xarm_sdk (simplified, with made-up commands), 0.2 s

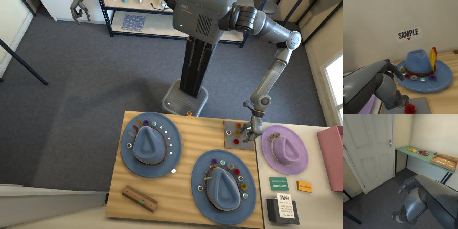R 295 -669 1131, 25 44 -86, 77 -63 -10, 31, tips 17 14 123, 26 79 125, 6 44 75, -13 40 67. L 443 513 978, 45 -18 -87, -74 -63 -25, 25, tips 16 -18 123, 26 -74 125, 6 -44 75, -13 -40 67. Base. Camera 912 257 1963, -36 -16 -92, -48 88 4
right.set_servo_cartesian([294.6, -669.0, 1130.9, -173.3, -29.5, 47.3])
right.set_gripper_position(278)
right.move_thumb(16.9, 13.5, 123.4)
right.move_index(26.5, 79.1, 124.9)
right.move_middle(5.6, 43.8, 74.9)
right.move_ring(-13.1, 40.1, 66.6)
left.set_servo_cartesian([443.1, 512.6, 977.8, -164.3, -24.8, -56.2])
left.set_gripper_position(220)
left.move_thumb(16.4, -17.7, 123.4)
left.move_index(26.0, -74.1, 124.7)
left.move_middle(5.6, -44.0, 75.0)
left.move_ring(-13.1, -40.4, 67.0)
base.move(0.0, 0.0, 0.0)

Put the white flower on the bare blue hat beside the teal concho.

right.set_servo_cartesian([294.6, -669.4, 1130.7, -173.3, -29.5, 47.3])
right.move_thumb(17.0, 13.3, 123.4)
right.move_index(26.1, 78.6, 124.8)
right.move_middle(5.6, 43.8, 75.0)
right.move_ring(-13.3, 40.1, 66.7)
left.set_servo_cartesian([397.3, 542.4, 944.9, -174.4, -28.5, -37.7])
left.set_gripper_position(219)
left.move_thumb(16.5, -17.8, 123.4)
left.move_index(25.9, -74.3, 124.8)
left.move_middle(5.6, -44.2, 74.7)
left.move_ring(-13.1, -39.9, 66.8)
base.move(-0.2, 0.0, 0.0)
